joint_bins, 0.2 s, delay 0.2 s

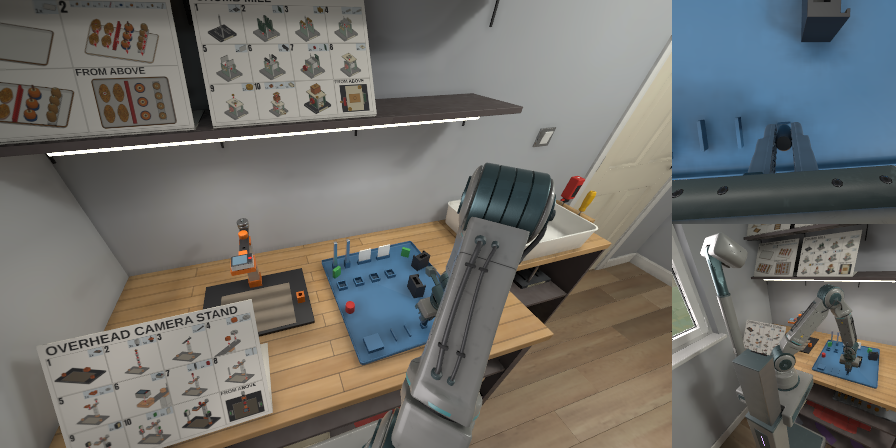R joints 47 35 0 126 52 14 -98, 391 -292 52, 26 1 -97, 1 -100 0, 15. Torso joints 608. Base. Camera 7 124 775, 77 -24 -59, -30 -96 0

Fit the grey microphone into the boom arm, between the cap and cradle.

99 110 111 133 113 138 160 0 128 128 128 128
